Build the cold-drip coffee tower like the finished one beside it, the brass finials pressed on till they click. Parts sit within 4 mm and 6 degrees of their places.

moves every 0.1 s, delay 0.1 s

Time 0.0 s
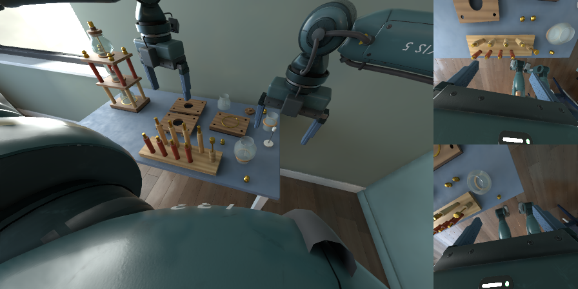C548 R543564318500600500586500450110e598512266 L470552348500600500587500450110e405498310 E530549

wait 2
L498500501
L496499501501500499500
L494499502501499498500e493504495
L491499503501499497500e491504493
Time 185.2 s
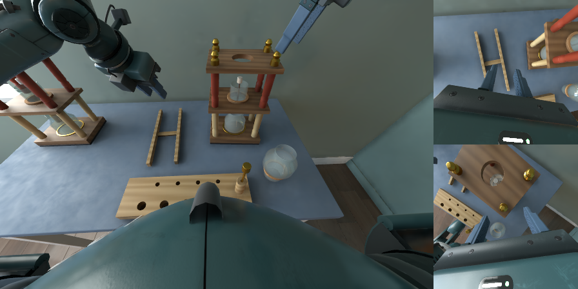C550 R542524340471593523561500580074e611512291 L462552342516586548595499469036e388531287 E497550

R509521460499481500500e525515479
R508523462500481500500
R507525465500482500500
R506530467499482500500
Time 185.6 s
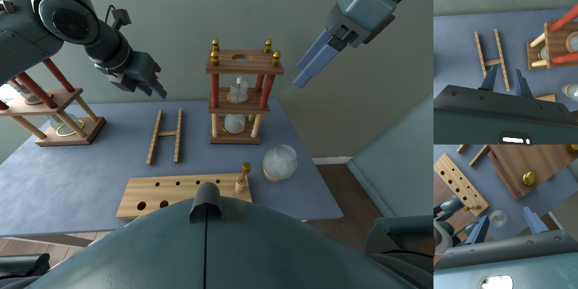C550 R545534324466593515537498593074e621519282 L462552342516586548595499469036e388531288 E497550

R505533469499482500500
R503539473499482500500
R502544477499483500500
R501547483500487500500
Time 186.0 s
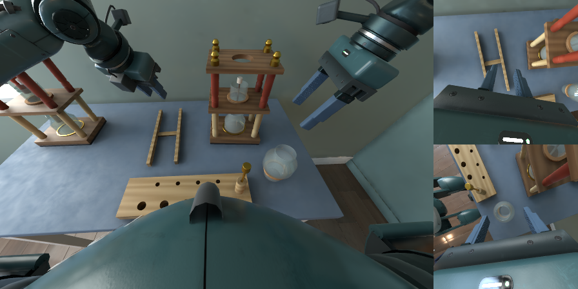C550 R547551312464593505511498599074e627528273 L462552342516586548595499469036e388531287 E497550

R500546490500492500500
R499538495
R499528498e503505494
R500517500
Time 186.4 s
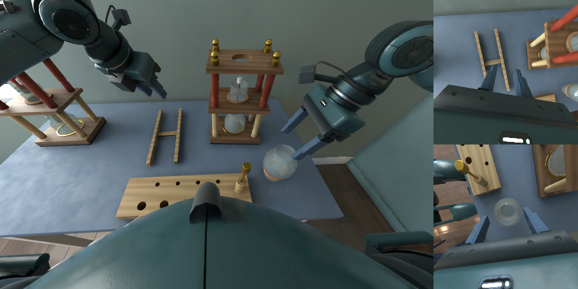C550 R547568309464593503504498600074e629533269 L462552342516586548595499469036e388531287 E497550

R500509500
hold
hold
hold
R500512501
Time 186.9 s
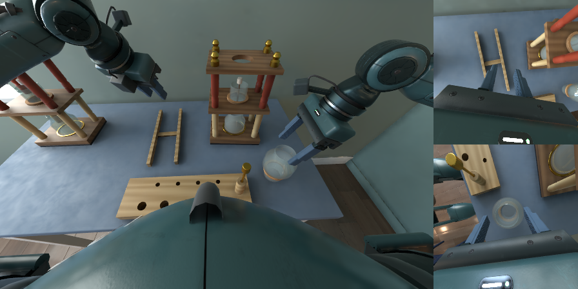C550 R547570309464593503504498600074e630533269 L462552342516586548595499469036e388531287 E497550

R500523501
R501520500
R500510499
hold
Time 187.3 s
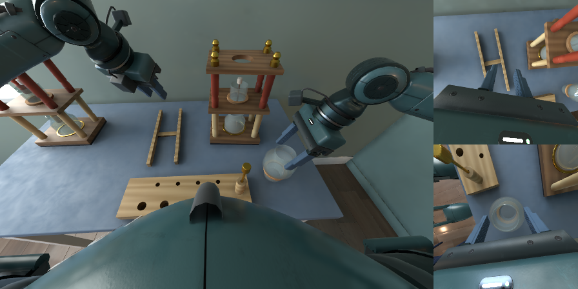C550 R547578310464593503504498600074e630535268 L461552342516586548595499469036e388531287 E497550

hold
R500500500
hold
R500500500500500500476
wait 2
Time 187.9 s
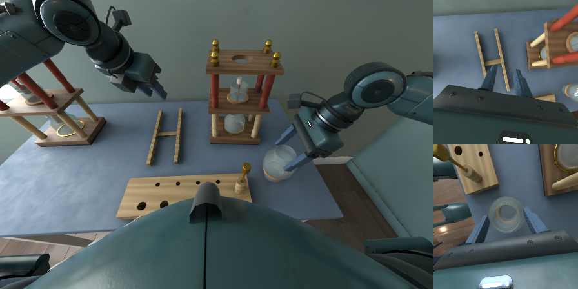C550 R547578310464593503504498600064e630535268 L462552342516586548595499469036e388531287 E497550

hold
hold
hold
R500499500
R500493500
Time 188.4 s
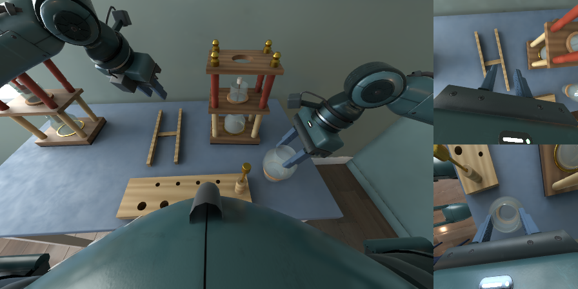C550 R547578309464593503504498600054e630535268 L462552342516586548595499469036e388531287 E497550

R500485500
R500477501
R500471500
R499462501
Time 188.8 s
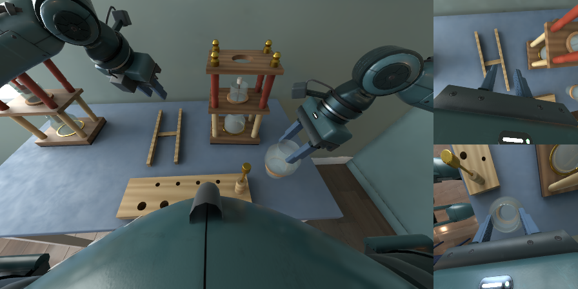C550 R547569309464593503504498600054e629533269 L462552342516586548595499469036e388531287 E497550

R498455501e494484510
R496450502
R493448503500502500500 L500500500
R490448504500504500500
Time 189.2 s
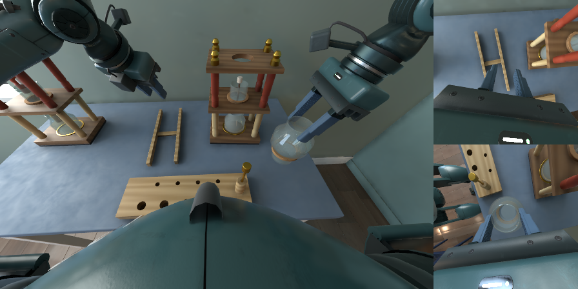C550 R545547310464593503505499600054e626525275 L462551342516586548595499469036e388531288 E497550

R488448506500504500500
R486449509500506501500e479473521
R483451513500508501500e477470519
R481453517501509500500
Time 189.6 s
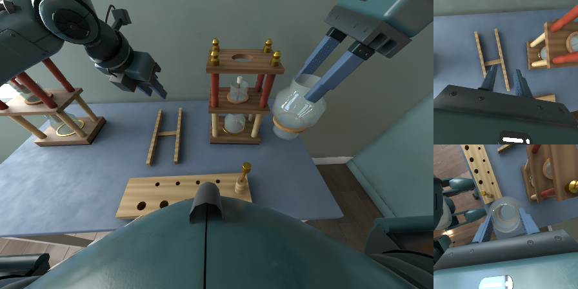C550 R539525313463593505514500599054e617514285 L462552342516586548595499469036e388531288 E497550

R479455521501510500500
R478459527500512500500
R478463532500513500500
R479470538501513501500
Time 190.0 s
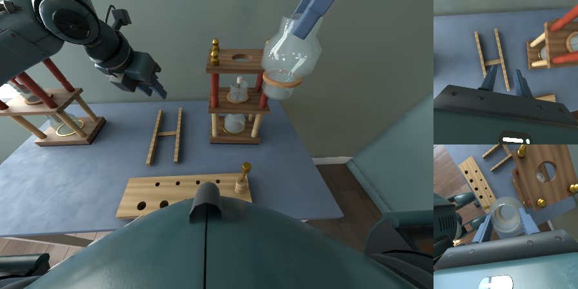C550 R530507324465593511530500595054e603502293 L462552342516586548595499469036e388531288 E497550

R480475543501513501500e465478511
R482483548500513500500e464481510
R483488550501512500500e462486511
R486495548501509500500e464493511
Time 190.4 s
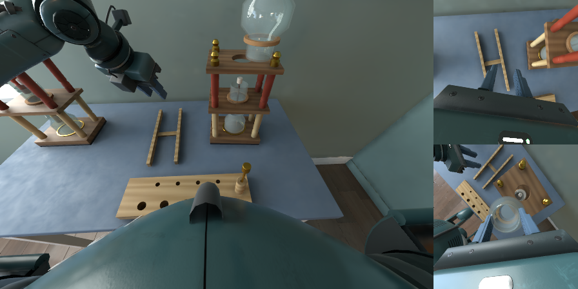C550 R523499342467593516546501589054e590495297 L462552342516586548595499469036e388531288 E497550

R490501544501506501500e468497509
R494507533
R497511520501501500500
R500512509
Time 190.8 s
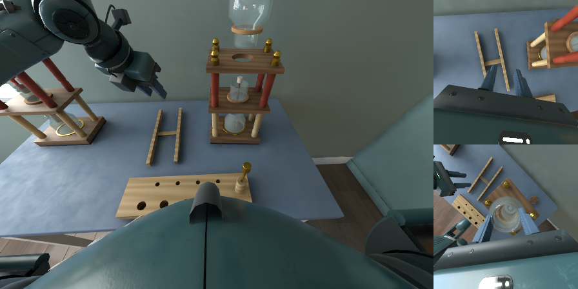C550 R519501358468593519552501585054e576494302 L462552342516586548595499469036e388531287 E497550

R501510503
R501507501
R500504500
hold
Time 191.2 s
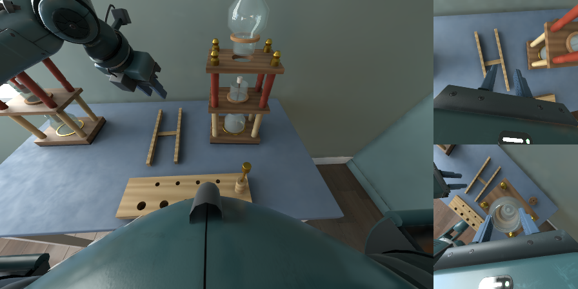C550 R519504359468593519552500585054e578496303 L462552342516586548595499469036e388531287 E497550

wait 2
R500501500
R500504500
R500505499
R500505499
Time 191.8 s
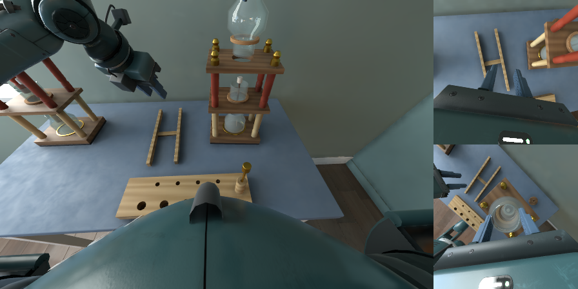C550 R519506359469593519552500585054e579497303 L462552342516586548595499469036e388531288 E497550

R501505500
R501505500
R500505500
R499505499
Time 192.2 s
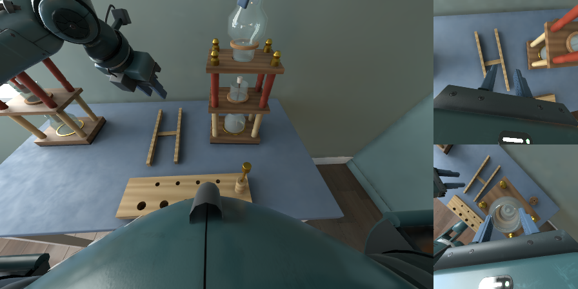C550 R519508359468593519552500585054e580498303 L462552342516586548595499469036e388531287 E497550

R500506499
R500505500
R500505500
R500505500
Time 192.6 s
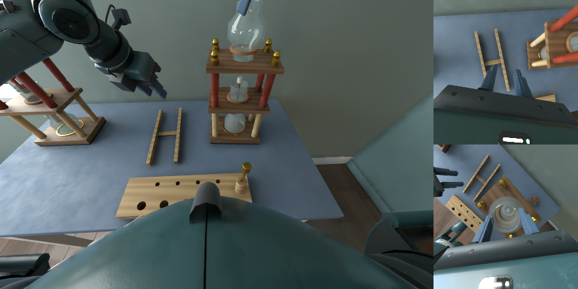C550 R519510359468593519552500585054e581500304 L462552342516586548595499469036e388531287 E497550

R500505500
R500505500
R500505500
R500505500
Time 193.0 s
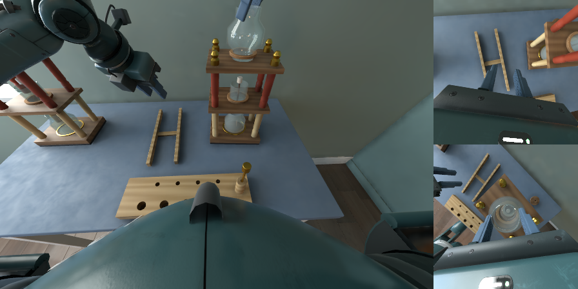C550 R519513359468593519552500585054e582501304 L462552342516586548595499469036e388531287 E497550

R500505500
hold
hold
R500501500500500500519
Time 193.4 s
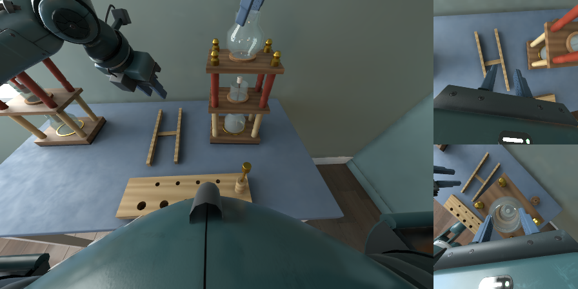C550 R519514359468593519552500585054e583502304 L462552342516586548595499469036e388531288 E497550

hold
R500499500
R500496500
R500485500
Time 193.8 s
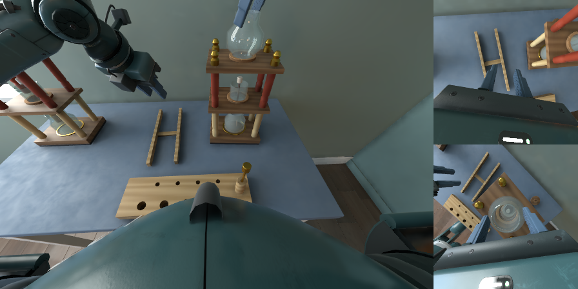C550 R519514359468593519552500585073e583501304 L462552342516586548595499469036e388531288 E497550

R501474500e489484496
R504470499e488481494
R509472499
R518479501
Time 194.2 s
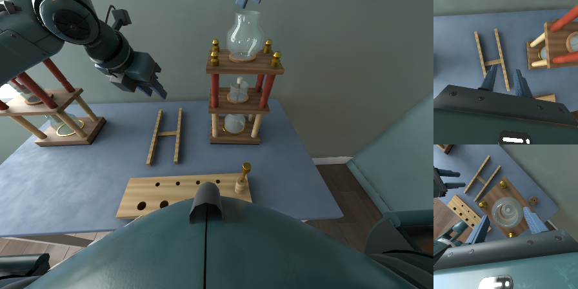C550 R520504359468593519552500585073e578495302 L462552342516586548595499469036e388531288 E497550

R528488503
R538498509501499501500
R543507515501498502500
R543515522502497504500
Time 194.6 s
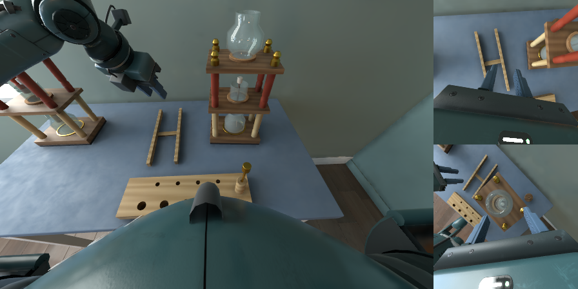C550 R533500362467592520551500586073e585496301 L462552342516586548595499469036e388531288 E497550

R538520527503496505500
R532525532504495506500e511516504
R525530535504494507500e505516506
R516534534504494507500
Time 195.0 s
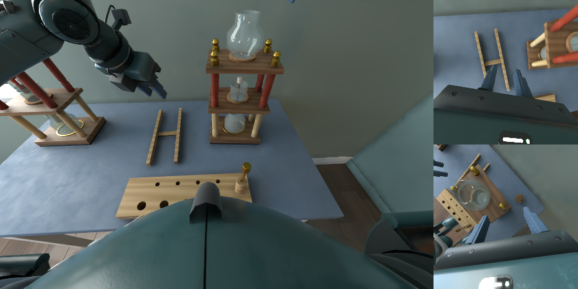C550 R549509374459588522546500589073e590504302 L462552342516586548595499469036e388531288 E497550

R508538533503494507500
R499542530503494507500
R493545527503495507500
R490546522503496506500
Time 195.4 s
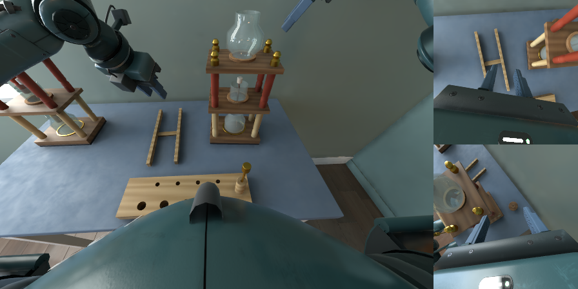C550 R552527388448582522538500593073e586514308 L462552342516586548595499469036e388531288 E497550

R486547517502496505500
R485549512502497504500
R485550509502497504500
R486550507501498503500e501524503
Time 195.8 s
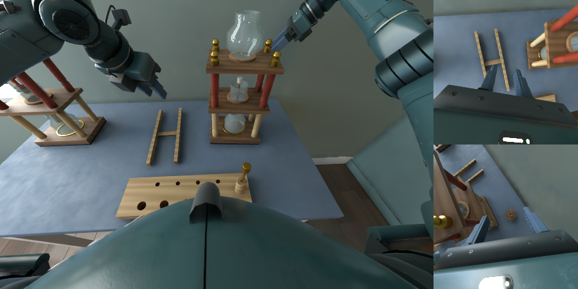C550 R547549395441578521533499594073e585527311 L462552342516586548595499469036e388531287 E497550

R486550505501498502500
R488551503
R491552502500499502500
R493549501
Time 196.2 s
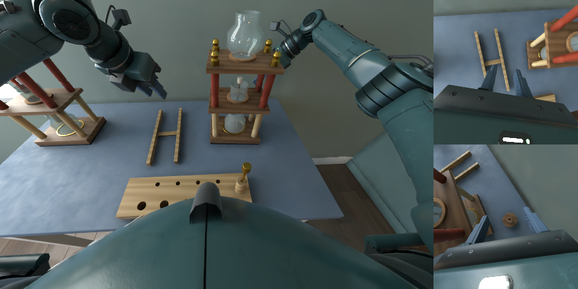C550 R541571397438576521530499595073e584538311 L462552342516586548595499469036e388531288 E497550

R495545500
R497535500
R499526500
R500516500
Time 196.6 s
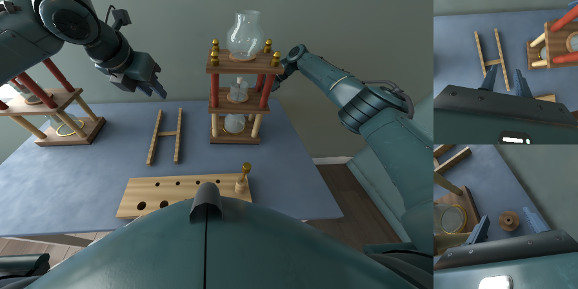C550 R539589397437575520530499595073e582546311 L462552342516586548595499469036e388531287 E497550

R500508500
hold
R500500500
hold
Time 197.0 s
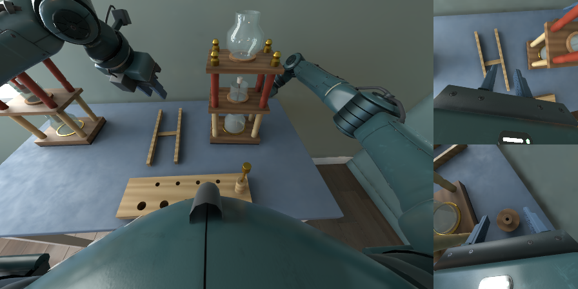C550 R539592397438575520530499595073e582547311 L462552342516586548595499469036e388531288 E497550

hold
R500508501500500500468
R500516501
R500515500
R501508500
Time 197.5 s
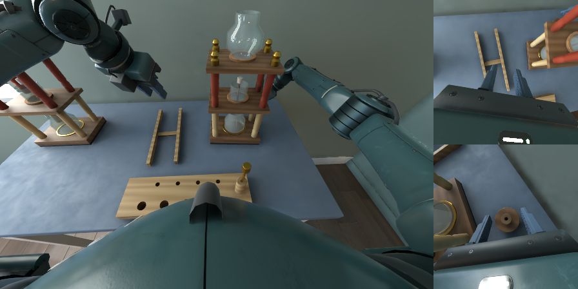C550 R539597397438575520530499595054e580549311 L462552342516586548595499469036e388531287 E497550

R500503500
hold
hold
hold
R500500500500500500476
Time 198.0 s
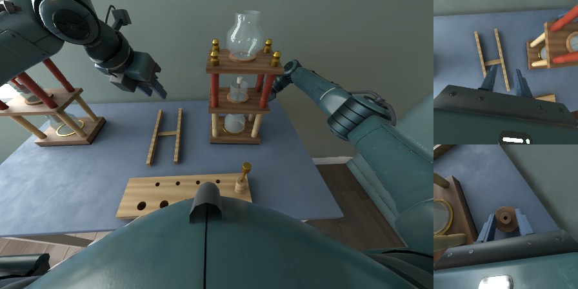C550 R539598397438576520530499595041e580550311 L462552342516586548595499469036e388531288 E497550

hold
R500499500
hold
hold
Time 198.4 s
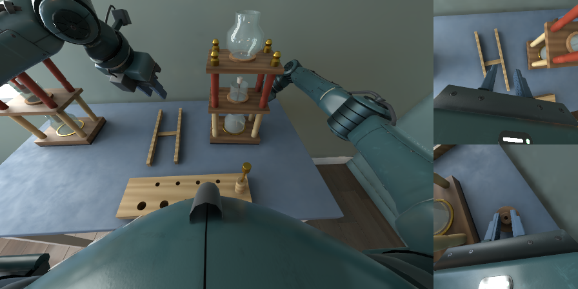C550 R539598397438576520530499595022e580550311 L462552342516586548595499469036e388531288 E497550

hold
R501496500
R500490500
R500481500
R501471499e510485499
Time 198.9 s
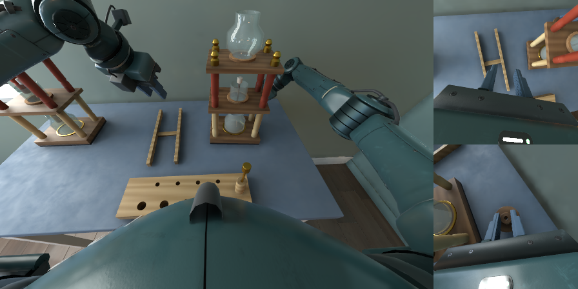C550 R539595397438575520530499595022e581549311 L462552342516586548595499469036e388531287 E497550

R505461499e512480498
R507453498e511477498
R510448496
R513447495
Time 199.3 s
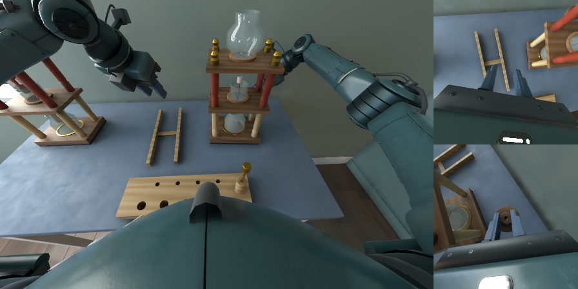C550 R542573396438575521530499595022e586538310 L462552342516586548595499469036e388531288 E497550

R515448494
R515448493
R516448491
R516449489
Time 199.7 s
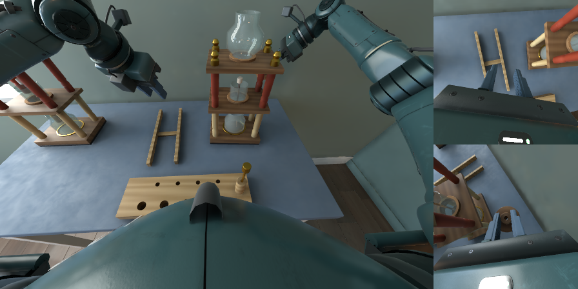C550 R549550393437575520530499595022e589528309 L462552342516586548595499469036e388531288 E497550

R514449486e508472492
R511449484
R506449481
R499451479
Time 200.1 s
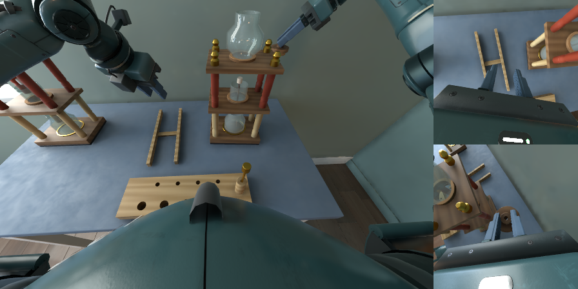C550 R554528386437575520530499596022e592517306 L462552342516586548595499469036e388531288 E497550

R491454476
R482457474
R474462473
R466467473
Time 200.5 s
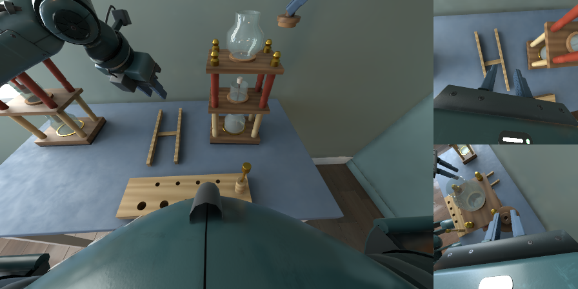C550 R546509375437575520530499596022e594510303 L462552342516586548595499469036e388531288 E497550

R461471474e497486495
R457476475
R458482477
R461487481
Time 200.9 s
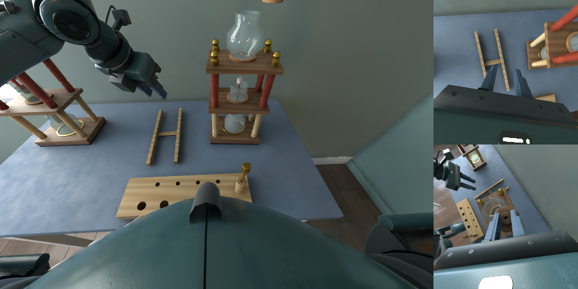C550 R530499365437575520529499596022e592505302 L462552342516586548595499469036e388531288 E497550

R470494486
R480502491
R490508496
R497510499
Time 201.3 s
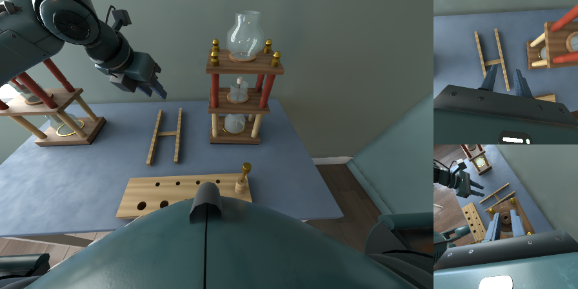C550 R518498360436575519529500596022e589504303 L462552342516586548595499469036e388531288 E497550

R500509500
R500506500
R500503500e503500498
Re502499498
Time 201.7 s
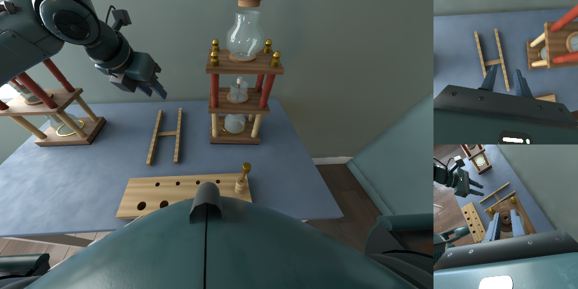C550 R518501359436575519529500596022e591506303 L462552342516586548595499469036e388531287 E497550

hold
hold
R500501500
R500504500
R500505500
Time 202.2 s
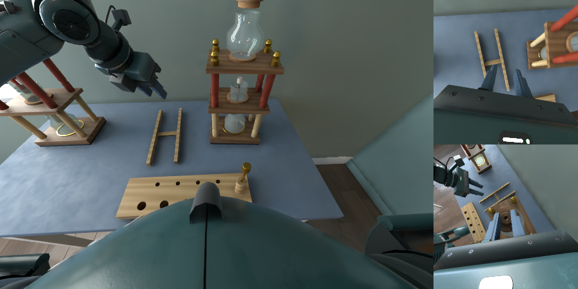C550 R518501359436575519529500596022e591506303 L462552342516586548595499469036e388531288 E497550

R500506500
R500506500
R501506500
R501506499
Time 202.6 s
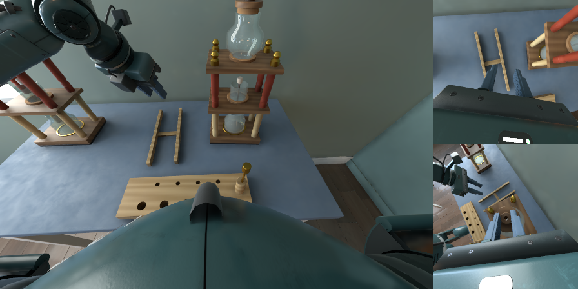C550 R518504359436575519529500596022e593508303 L462552342516586548595499469036e388531287 E497550

R500505500
R500505500
R499504500
R500502500
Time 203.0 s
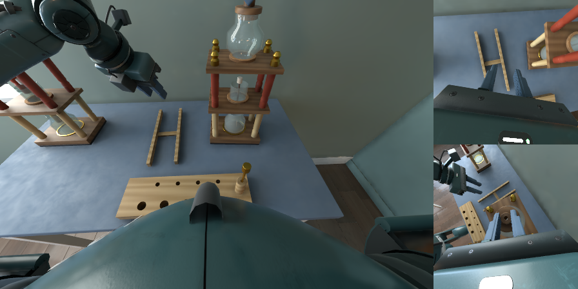C550 R518505359436574520529500596022e594509303 L462552342516586548595499469036e388531288 E497550

R500500500
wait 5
R500499500500500500520
hold
R500498500
R500497500
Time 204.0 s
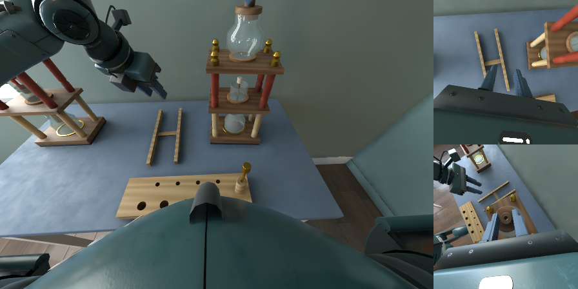C550 R518505359436575520529500596037e593509303 L462552342516586548595499469036e388531288 E497550

R500490500
R500484499
R501486494500499500500
R502492488500498500500
